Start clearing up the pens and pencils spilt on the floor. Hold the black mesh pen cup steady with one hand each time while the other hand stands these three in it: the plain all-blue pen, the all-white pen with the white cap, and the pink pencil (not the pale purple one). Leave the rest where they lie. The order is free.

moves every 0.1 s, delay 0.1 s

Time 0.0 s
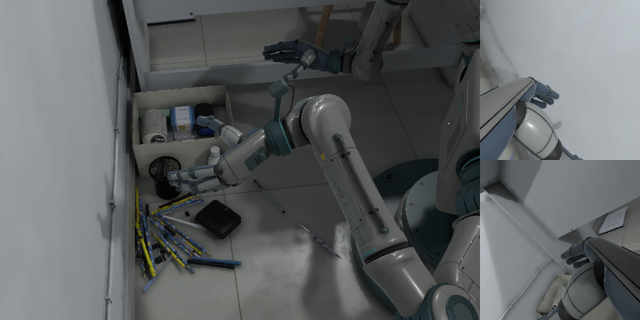C551 R527712501410514458457499590093t515490622i521603619m504605623r487605619l472601598e595627482 L482660383413524543538476589093t515510622i521397619m504395623r487394619l472398598e570668314

hold
Lm500501500
Li498500500m500515501r500508502l500502501
Li496500500m500539494r500536501l501519507
Li495500500m501557477r501558485l504543503
Lm502550466r503559464l508560482
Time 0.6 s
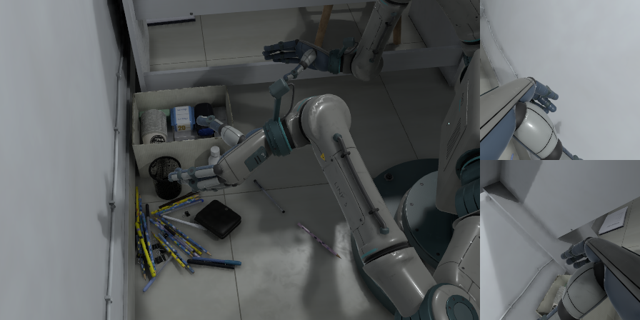C551 R527712501410514458457499590093t515490622i521603619m504605623r487605619l472601598e595627482 L482660383413524543538476589079t515510622i517397619m504435617r487432620l473420605e570668314

Lm502528471r504536463l509547467
Lr503514474
Lm501502494r501502490l502506485
Lr500501495l501501496
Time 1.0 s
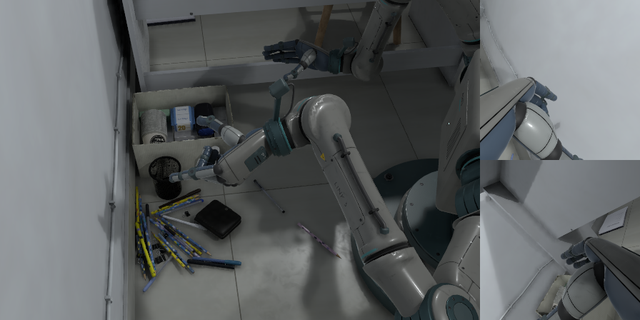C551 R527712501410514458457499590093t515490622i521603619m504605623r487605619l472601598e595627482 L482660383413524543538476589065t515510622i516397619m506463588r491467581l481467573e570668314

Rm500499500 Lr500501497l501501498
Ri498500500m500485501r500493502l500498501
Ri496500500m500461494r500464501l501481507 Lr500501498l501500499
Ri495500500m501443477r501442485l504457503
Rm502450466r503441464l509440481
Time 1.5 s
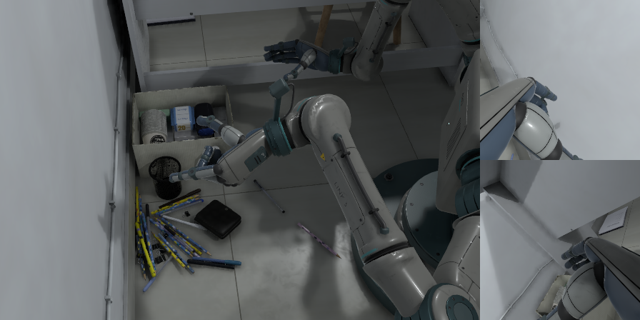C551 R527712501410514458457499590085t515490622i518603619m504576621r487581623l472589604e595627482 L482660383413524543538476589065t515510622i516397619m507463587r491468579l482468571e570668314

Rm502472471r504464462l509453467
Rm501490485r503485473
Rm501497494l502496488
Rt500501500i500499500m500499498r500499494l502499495 Lt500499500i500501500
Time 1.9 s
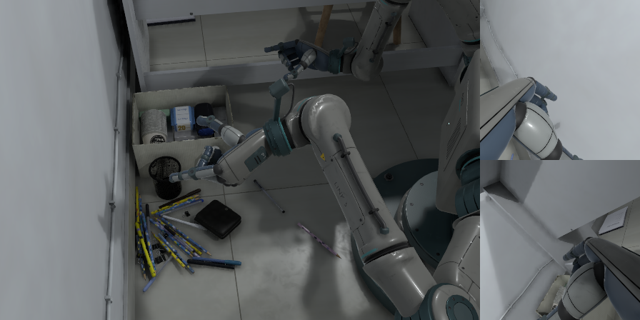C551 R527712501410514458457499590065t515490622i516603619m506537589r491532582l481533574e595627482 L482660383413524543538476589065t515510622i516397619m507463587r491469578l482468571e570668314

R497501498503500500500t500512500i499489503l501499497 L501507501499500498500t500488500i499511503
R492503496507499499500t500512500i499490503 L504517504498499495500t500488500i499510503
R486505493511498497500t500511500 L506529507496499492500t500489500
R481507491515497496500t500512500i500490502 L508539509495498490500t500491495i500507499
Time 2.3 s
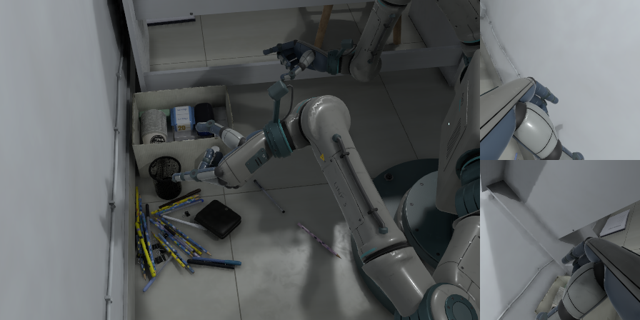C551 R525713500411518458456493590049t515501622i515594621m506536587r491532578l481532571e594629479 L483665385414530542536476590050t515499622i515406621m507463587r491469578l482468571e569668314

R479507490517496496500t500511500i500489502e493506490 L509545509494498488500t500489487i500511489
R480507490517497497500t500509500i500488501e495504498 L509545510493498487500t500491487i501513484
R481506491518497497500t500506500i500487501e495504496 L509545510493498487500t501490489i501510486
R481507491518497496500t500504500i500489500e496504498 L508546510494498487500t502488493i502510493
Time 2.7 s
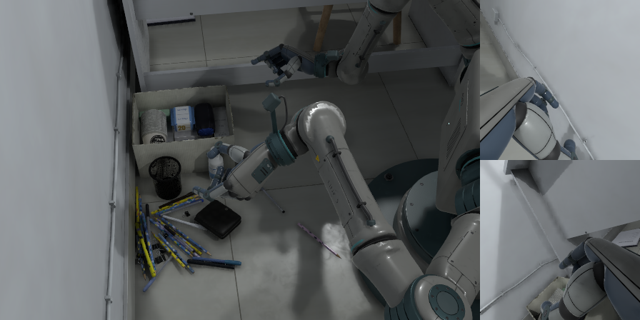C551 R515717496415536461450470581029t515514622i515579623m506536587r491532578l481532571e591631476 L488688389421551535528480594028t516485608i516421607m507463587r491469578l482468571e564667318

R482506491517497496500t500504500i500491500e497503499 L508545510494498487500t502488496i502510498
R482506490517497496500t500506500i500494500e498503502 L509545510494498487500t501489497i501508499
R482506490518497496500t500508500e497503501 L509546510494498487500t500498499i500506499
R483506491518497496500t500508500e497503502 L508545510493498487500t500500499i500504500
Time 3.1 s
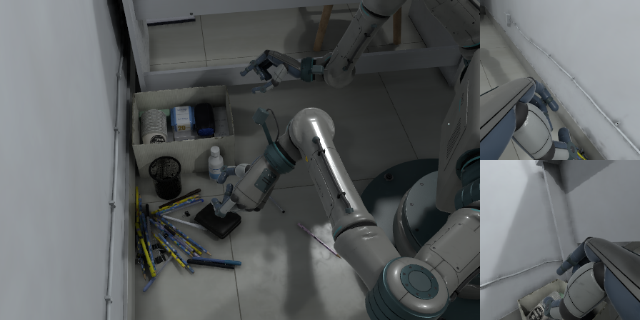C551 R508720493419549467444455570019t515519622i515570623m506536587r491532578l481532571e589633476 L492707392430566528523483596010t517472604i517431605m507463587r491469578l482468571e558667325

R483505491518496497500t500501499i500495499m500500499e497504500 L508545510493498487500t500501500
R483505491517496497500t501508497i501488498m500499496r500499496l502500497e497504502 L509546510494498487500t500498500i500502500
R483506491517497496500t500502500i500501500m500501500r500499500l501500500e496504500 L509546510494498487500t500501500
R483506492518497496500m500500501r500500501e496505500 L508545511494498487500t500497499i501505498m500501498r500501498l501500499
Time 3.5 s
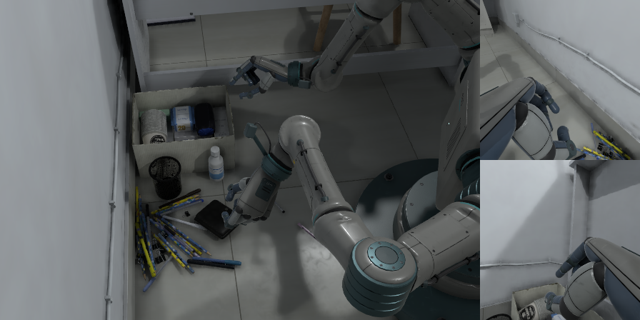C551 R499724489425563480437441551006t516527621i516562622m506536585r491531576l482532569e588635477 L497730397446582517516491598009t517473604i518434605m507463587r491469578l482468571e550669335

R483507490518496496500i499507501e496506498 L508547511493498486500t500499500i500501499m499500500r500500499l501500500
R483506490518497496500m500500501e496506499 L508546510493498487500t500497500i500502499m500501499r500500499l501500500
R483506490518497496500e495506497 L508546510494498487500i499498501m500500501l500500501
R483506491517497497500e494507498 L509546511495498487500
